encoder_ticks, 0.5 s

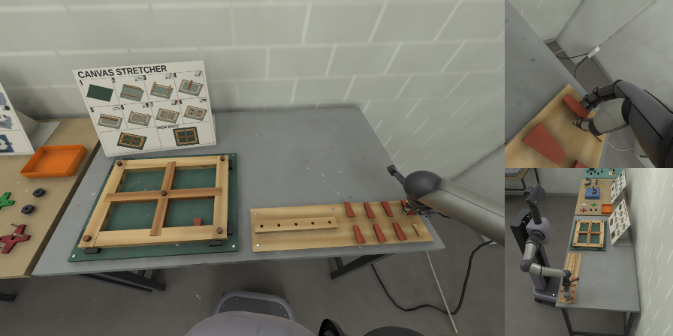R joints 134 74 22 106 -123 -76 117, 431 -440 21, 0 0 -100, 18 -98 0, 16, tips 13 24 105, 21 52 106, 6 54 105, -8 34 49. Torso joints 775. Base. Head 7 53. Camera 124 6 581, 59 7 -80, 12 -99 0
3570,2890,2295,3251,653,1183,3381,16,13,24,105,21,52,106,6,54,105,-8,34,49,775,0,0,2048,2123,2654

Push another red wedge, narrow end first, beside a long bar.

3680,2929,2297,3275,673,1097,3307,2,14,34,102,19,47,104,5,50,104,-8,36,47,775,0,0,2048,2123,2654
